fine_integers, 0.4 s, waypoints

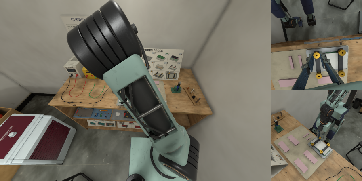R 387 162 74, 1 0 -100, -14 99 0, 24. Base. Camera -3 138 692, 63 3 -78, 4 -100 0
38690,16156,7352,-2267,31198,42,2414,0,0,0

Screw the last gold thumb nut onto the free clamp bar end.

38692,16153,7352,-2241,31199,38,1852,-6,10,2
